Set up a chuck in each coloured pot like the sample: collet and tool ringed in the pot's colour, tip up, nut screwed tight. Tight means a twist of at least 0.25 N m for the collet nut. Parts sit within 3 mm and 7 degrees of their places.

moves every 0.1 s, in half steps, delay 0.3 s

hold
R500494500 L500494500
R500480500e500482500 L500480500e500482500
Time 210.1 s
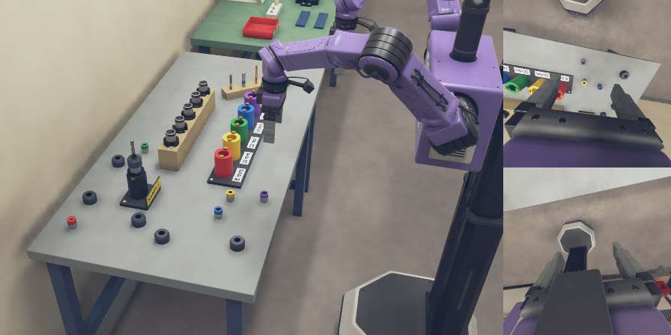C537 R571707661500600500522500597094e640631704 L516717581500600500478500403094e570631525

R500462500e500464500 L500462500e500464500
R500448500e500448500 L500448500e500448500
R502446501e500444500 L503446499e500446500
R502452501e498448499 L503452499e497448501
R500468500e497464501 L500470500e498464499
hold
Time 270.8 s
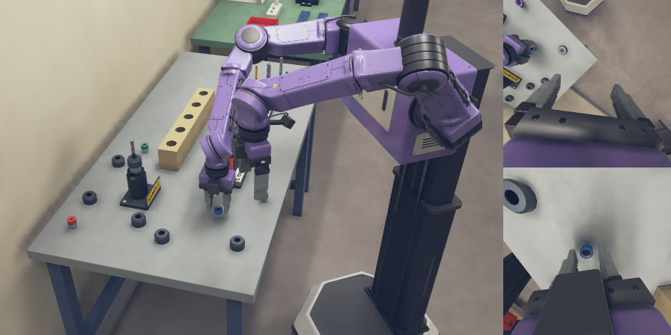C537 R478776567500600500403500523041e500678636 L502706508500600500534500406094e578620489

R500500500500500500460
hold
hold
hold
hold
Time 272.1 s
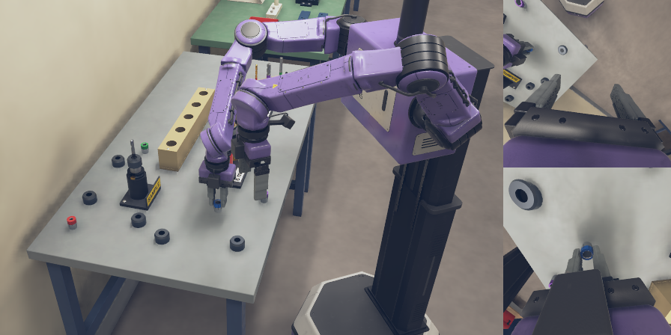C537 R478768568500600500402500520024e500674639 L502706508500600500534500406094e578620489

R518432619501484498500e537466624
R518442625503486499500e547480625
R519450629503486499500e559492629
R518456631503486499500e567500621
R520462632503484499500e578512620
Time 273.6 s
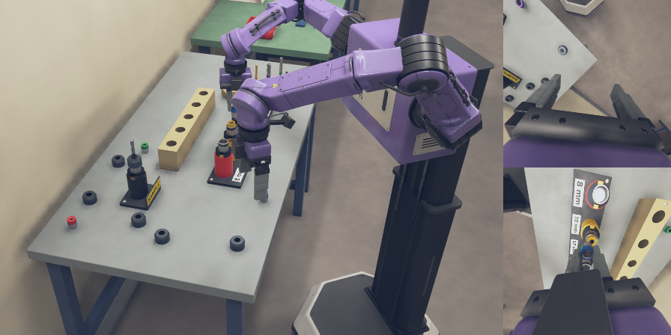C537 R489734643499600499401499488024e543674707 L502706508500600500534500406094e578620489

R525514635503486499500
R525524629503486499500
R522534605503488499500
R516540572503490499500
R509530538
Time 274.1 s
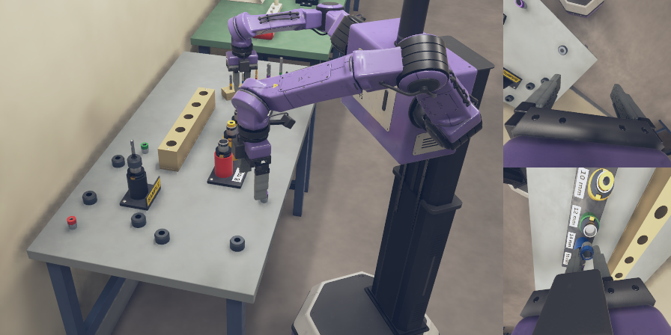C537 R493734671499600499403499477024e567688711 L502706508500600500534500406094e578620489

R503518518
hold
hold
hold
R501518503499500502500
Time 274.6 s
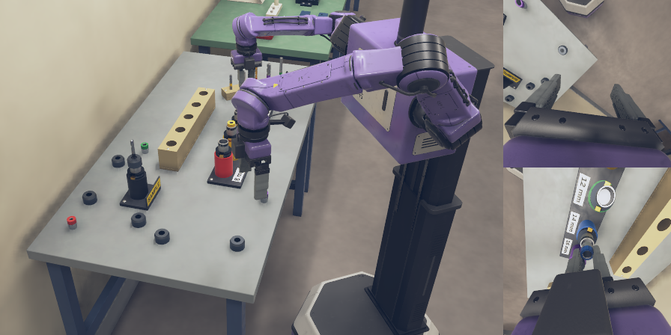C537 R496741686500600501404500471024e576693710 L502705508500600500534500406094e578620489

R501534504
R501548504
R499544502
R499530502
hold
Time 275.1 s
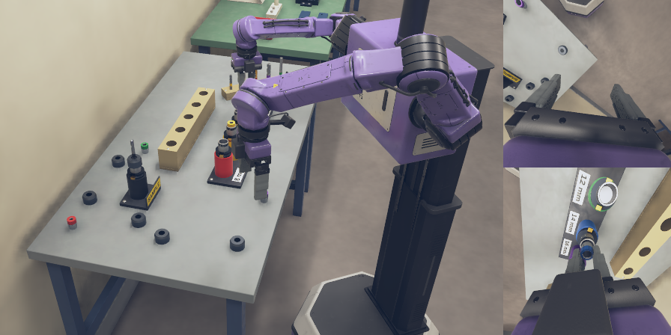C537 R496745687499600500404500471024e577694709 L502706508500600500534500406094e578620489

R501504503500500500500
hold
hold
R499500502500500500500
hold
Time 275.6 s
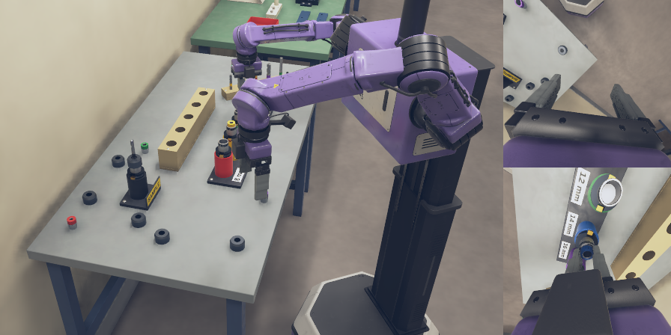C537 R496749687499600500404499471023e577696709 L503706508500600500534500406094e578620489

hold
hold
R500502500500500500517
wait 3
R500498500
R495482494
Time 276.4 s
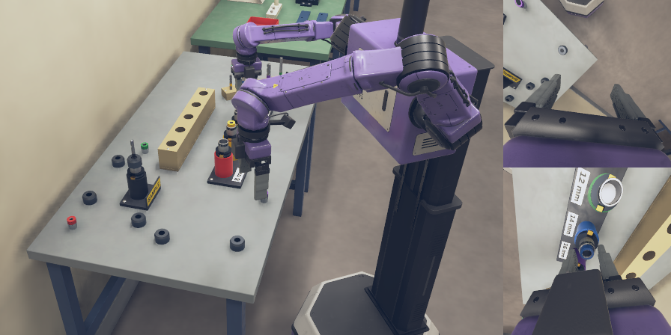C537 R496749687499600500404499471040e578696709 L502706508500600500534500406094e578620489

R491462487
R484452457
R480458423501500498500
R479470393
R479482376
R484490369
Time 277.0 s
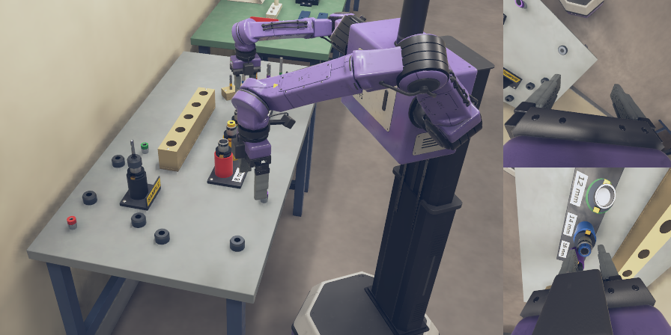C537 R495744685499600500404499471040e575694710 L502705508500600500534500406094e578620489

R488498369498500499504
R493502368
R497506367
R503508367
R510512367
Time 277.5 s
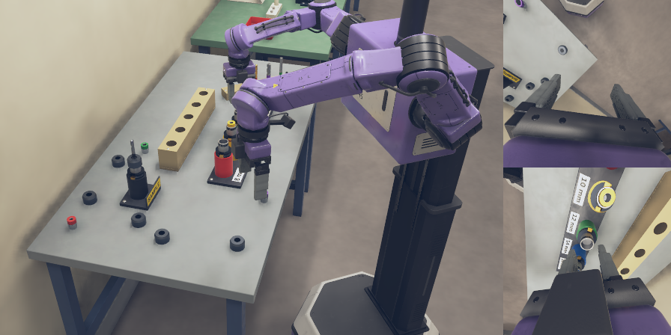C537 R491740660500600501404500471044e557683711 L502706508500600500534500406094e578620489

R515514369
R521516370497500501503
R527520372
R533524374
R538530376
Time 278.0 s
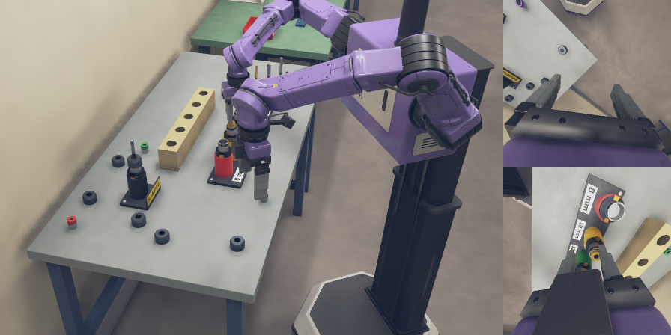C537 R491742632500600501404500471044e533669701 L502706508500600500534500406094e578620489

R543536379
R548544385e431490385
R552554393e440508383
R555568408e450526397
R557580430e461538409
